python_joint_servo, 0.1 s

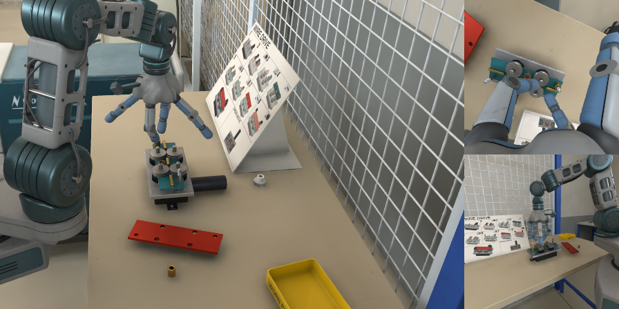R joints 45 -77 10 106 1 64 -13, 476 68 136, 0 -1 -100, 71 70 -1, 23, tips 0 -21 157, 124 0 138, 0 21 157, -123 0 138. Torso joints 577. Base. Camera 24 -908 773, 48 69 -54, 84 -54 6
arm.servo_j([0.787, -1.346, 0.170, 1.856, 0.010, 1.122, -0.232])
arm.gripper.move(0.023)
arm.move_thumb(0.000, -0.021, 0.157)
arm.move_index(0.124, 0.000, 0.138)
arm.move_middle(0.000, 0.021, 0.157)
arm.move_ring(-0.123, 0.000, 0.138)
torso.move(0.577)
base.move(0.000, 0.000, 0.000)

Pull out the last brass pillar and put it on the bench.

arm.servo_j([0.740, -1.347, 0.240, 1.755, 0.007, 1.147, -0.183])
arm.gripper.move(0.022)
